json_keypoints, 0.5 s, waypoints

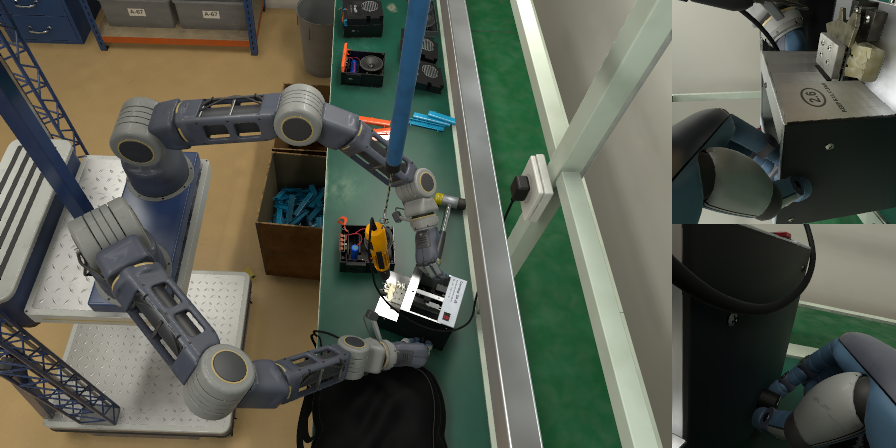R 852 -202 42, 39 56 -73, 91 -33 24, 4, tips 12 28 104, 13 52 105, 5 38 53, -9 36 47. L 882 -69 138, 55 -32 -77, 29 94 -18, 0, tips 12 -34 104, 18 -43 105, 3 -45 106, -10 -46 102. Camera 644 -670 1246, 0 55 -83, 100 3 1
{"right": {"points": [804.6, -269.0, 129.8, 840.6, -198.3, 39.0, 862.5, -206.1, 44.7], "thumb": [12.5, 28.4, 104.3], "index": [12.8, 52.1, 105.5], "middle": [5.3, 37.7, 52.8], "ring": [-8.5, 36.2, 47.0]}, "left": {"points": [816.5, -30.4, 230.9, 885.4, -59.2, 136.4, 879.6, -78.0, 139.9], "thumb": [12.5, -33.9, 103.7], "index": [18.1, -42.6, 105.1], "middle": [3.1, -45.1, 105.7], "ring": [-10.5, -46.4, 101.7]}}

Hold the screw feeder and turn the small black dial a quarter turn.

{"right": {"points": [804.3, -269.1, 130.5, 834.9, -196.4, 38.4, 867.3, -208.0, 46.8], "thumb": [13.3, 20.2, 104.4], "index": [12.6, 59.4, 105.5], "middle": [5.3, 37.7, 57.1], "ring": [-8.5, 34.0, 53.4]}, "left": {"points": [816.8, -29.4, 231.2, 885.6, -57.9, 136.6, 879.8, -76.7, 140.2], "thumb": [18.5, -61.9, 88.7], "index": [15.8, -25.6, 95.9], "middle": [4.1, -34.2, 99.9], "ring": [-10.5, -43.4, 100.7]}}
